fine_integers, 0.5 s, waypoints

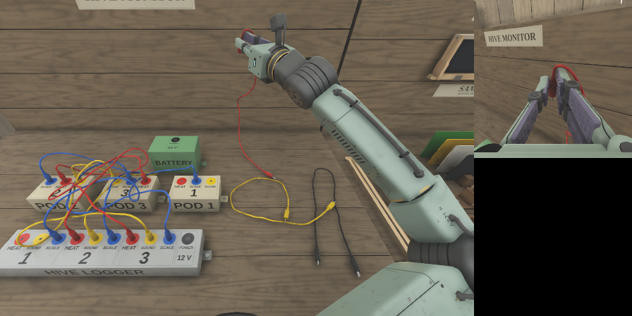R 832 -19 385, 88 47 9, 47 -88 0, 11. Base. Head 0 40. Camera 241 0 502, 77 0 -64, 0 -100 0
83190,-1874,38520,-18478,-4576,-20293,1076,0,0,0,-4,6997

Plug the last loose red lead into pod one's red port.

83179,-1865,38569,-18466,-4578,-20301,0,-1374,977,-1,-7,6997
